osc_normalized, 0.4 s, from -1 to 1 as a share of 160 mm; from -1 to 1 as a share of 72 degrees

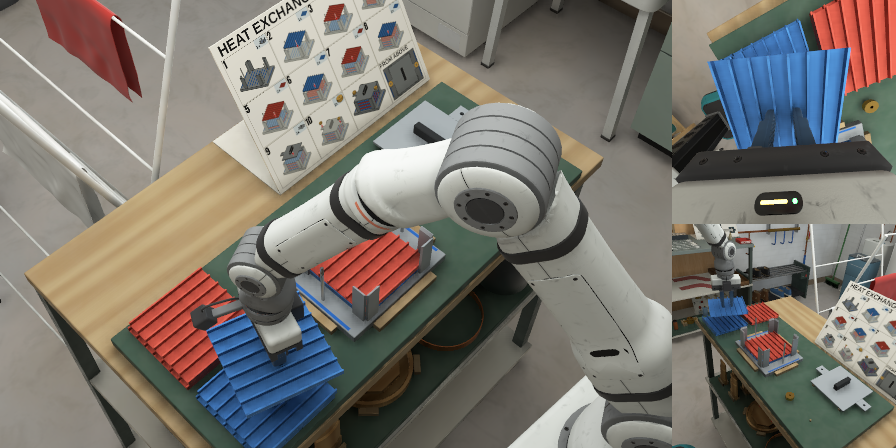R 490 239 976, 1 0 -100, 97 -24 1, 23. Base. Camera -12 539 2047, 46 -38 -80, -65 -76 -1

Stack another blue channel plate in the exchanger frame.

[0.097, -0.311, 0.123, 0.003, -0.001, -0.215, 0.76, 0.000, 0.000, 0.000]
